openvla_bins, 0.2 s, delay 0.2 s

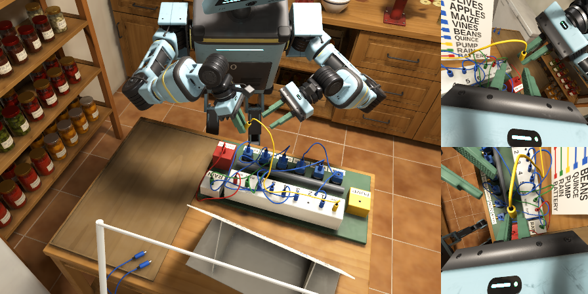R 67 -61 1092, 41 72 56, -32 69 -65, 13. L 149 -83 1084, -83 55 6, -51 -80 32, 34. Base. Camera 1023, 1 -68 -73

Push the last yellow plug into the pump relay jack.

128 128 128 128 128 128 0 127 128 128 128 128 128 78 128 128 128
